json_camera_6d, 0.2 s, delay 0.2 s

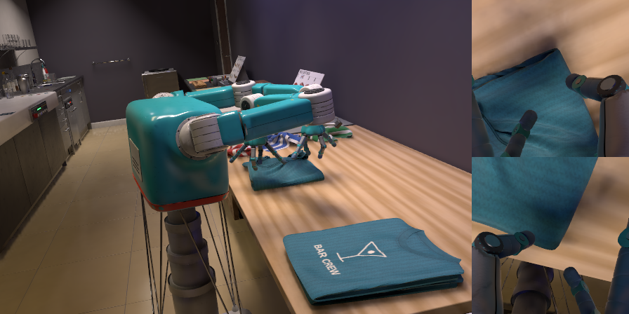R 77 26 1493, 9 95 29, -30 30 -91, 46, tips 0 -30 123, 95 0 110, 0 30 123, -97 0 108. L 281 -12 1524, 10 95 29, 50 20 -84, 46, tips 0 30 123, 96 0 108, 0 -30 123, -92 0 112. Base. Camera 1357, -11 -95 -29
{"right": {"position": [0.077, 0.026, 1.493], "rotation": [0.950, 0.008, -0.312, -0.300, 0.300, -0.905], "gripper": 0.046, "thumb": [0.000, -0.030, 0.123], "index": [0.095, 0.000, 0.110], "middle": [0.000, 0.030, 0.123], "ring": [-0.097, 0.000, 0.108]}, "left": {"position": [0.281, -0.012, 1.524], "rotation": [0.861, -0.225, 0.457, 0.500, 0.202, -0.842], "gripper": 0.046, "thumb": [0.000, 0.030, 0.123], "index": [0.096, 0.000, 0.108], "middle": [0.000, -0.030, 0.123], "ring": [-0.092, 0.000, 0.112]}, "base": [0.000, 0.000, 0.000]}

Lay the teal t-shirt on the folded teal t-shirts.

{"right": {"position": [0.081, 0.047, 1.492], "rotation": [0.957, 0.005, -0.289, -0.275, 0.326, -0.904], "gripper": 0.046, "thumb": [0.000, -0.030, 0.123], "index": [0.097, 0.000, 0.108], "middle": [0.000, 0.030, 0.123], "ring": [-0.096, 0.000, 0.109]}, "left": {"position": [0.282, 0.012, 1.524], "rotation": [0.839, -0.238, 0.489, 0.534, 0.193, -0.823], "gripper": 0.046, "thumb": [0.000, 0.030, 0.124], "index": [0.096, 0.000, 0.109], "middle": [0.000, -0.030, 0.123], "ring": [-0.096, 0.000, 0.108]}, "base": [0.000, 0.000, -0.001]}
